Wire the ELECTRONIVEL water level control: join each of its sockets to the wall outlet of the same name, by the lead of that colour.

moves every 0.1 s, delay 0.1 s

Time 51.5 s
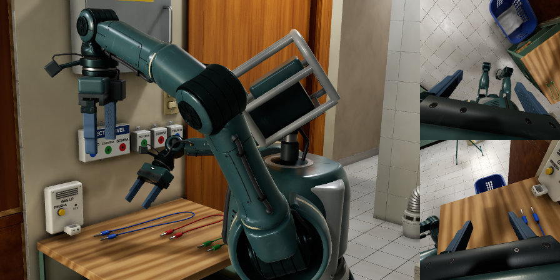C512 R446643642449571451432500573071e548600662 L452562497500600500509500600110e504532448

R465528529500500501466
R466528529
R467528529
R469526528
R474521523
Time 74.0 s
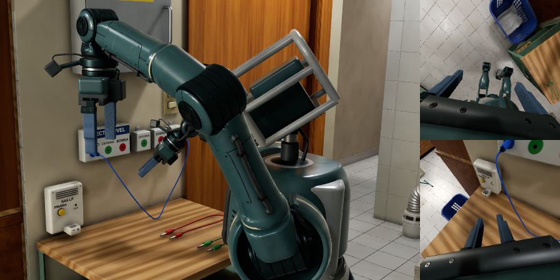C512 R450625662429570495493500600029e562602660 L452562497500600500509500600110e504532448

R516528503500481500500
R515529503500481499500
R515528504500481500500
R515528504500481500500
R515528505501481500500
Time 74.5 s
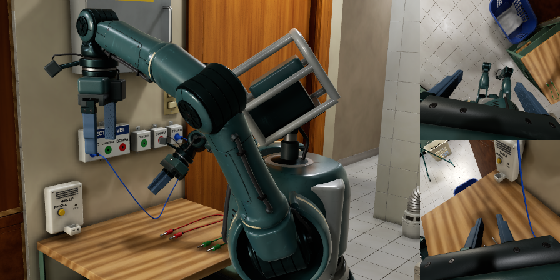C512 R458640664435570471459500591029e565604659 L452562497500600500509500600110e504532448

R514528504501481500500
R514528504500482500500
R515530505500482500500
R515532506501481500500
R512531507501486500500
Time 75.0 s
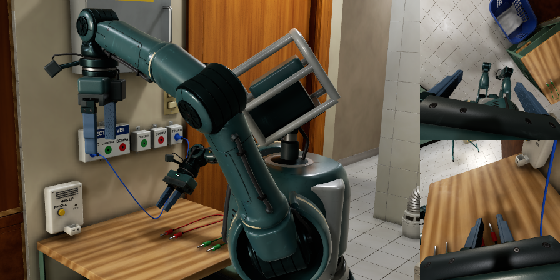C512 R466656667449570451431500572029e560603660 L452562497500600500509500600110e504532448

R510529507500493500500
R507520505500497500500
hold
R500502500
hold
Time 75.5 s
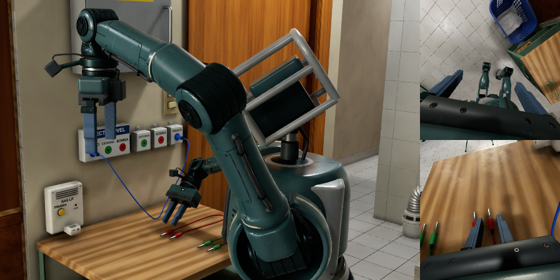C512 R471668670456570444421500562029e552602661 L452562497500600500509500600110e504532448

hold
R500505500
R500512499500501500500
R500517499
R501517499500501500500
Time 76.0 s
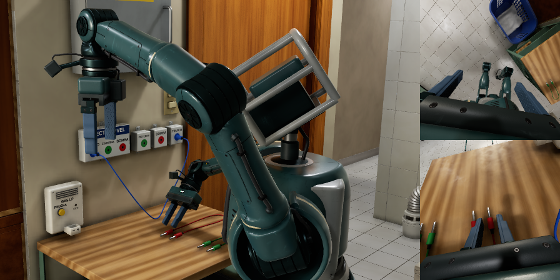C512 R471671670456571444422500562029e552602661 L452562497500600500509500600110e504532448

R501512499
hold
hold
hold
R500501500500500499471
hold
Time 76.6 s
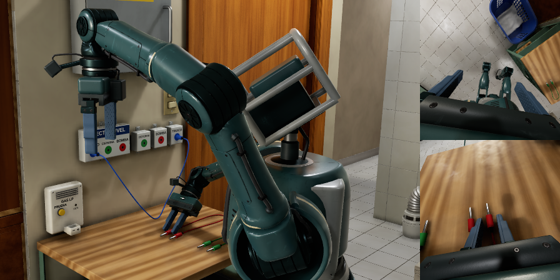C512 R471675669455571445422500563029e550602662 L452562497500600500509500600110e504532448

hold
hold
hold
hold
R501497500
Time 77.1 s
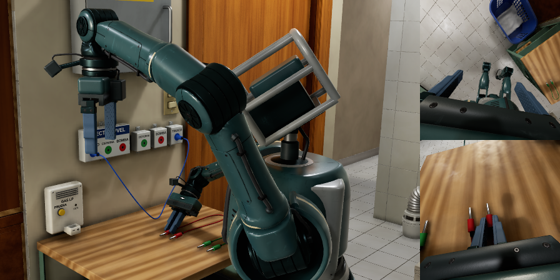C512 R471675670456571445422500563012e550602662 L452562497500600500509500600110e504532448

R502483501500501500500
R502469504500504500500
R503465511500510500500
R504467516500516500500
R505471517500519500500
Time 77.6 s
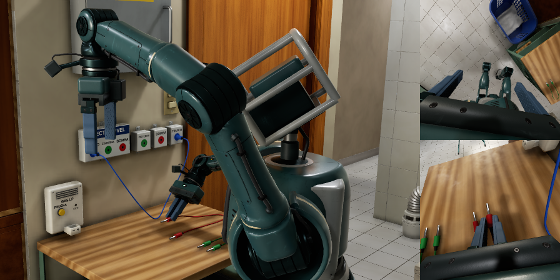C512 R472663673450571450429500571012e558602661 L452562497500600500509500600110e504532448

R506473517500520500500
R506473518500520500500
R506473518500519500500
R505474518499519500500
R506474518499520500500
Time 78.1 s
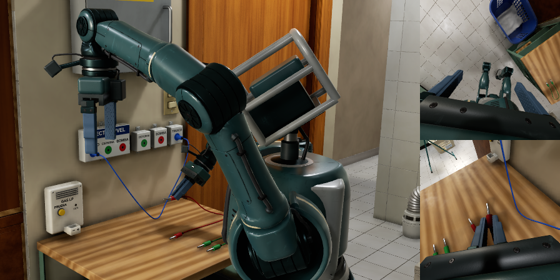C512 R475648682436571471459500591012e571603657 L452562497500600500509500600110e504532448

R506474518500520500500
R507474518500520500500
R507473518500520500500
R507474518500519500500
R507474518500519500500
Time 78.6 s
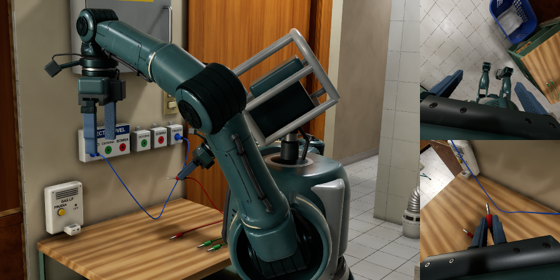C512 R478633692429571497496500600012e579601654 L452562497500600500509500600110e504532448

R507474519500520500500
R506474520500520500500e503494498
R504475521500520500500e496495502
R501477523500520500500
R497479525500520500500
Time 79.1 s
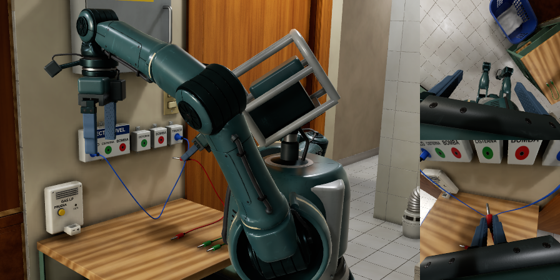C512 R481619703433571523532500595012e581597653 L452562497500600500509500600110e504532448

R493483527500520500500
R489487528500520500500
R485491529500520501500
R481494528500517501500
R478498526500510500500
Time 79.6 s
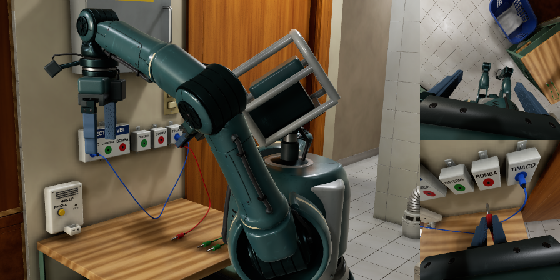C512 R475611718445570545563500577012e570594658 L452562497500600500509500600110e504532448

R479501521
R488501512501501500500
hold
hold
hold
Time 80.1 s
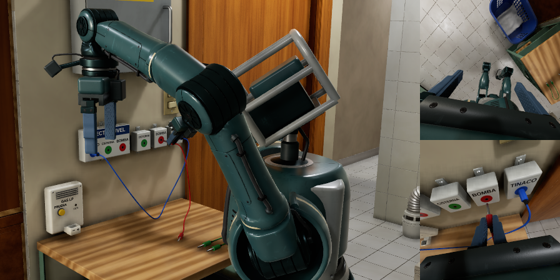C512 R468611725448570549568500573012e557596661 L452562497500600500509500600110e504532448

hold
hold
hold
hold
hold
